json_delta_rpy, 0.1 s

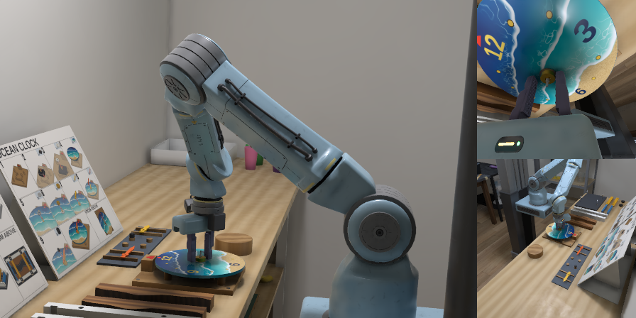R 402 -282 56, 0 1 -100, -67 -74 -1, 32. Base. Camera 118 1311 534, 14 -98 -17, -99 -15 5

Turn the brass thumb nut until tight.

{"arm": {"position": {"x": 2.3, "y": -1.5, "z": -0.1}, "rotation": {"roll": 0.0, "pitch": 0.0, "yaw": 11.2}}}
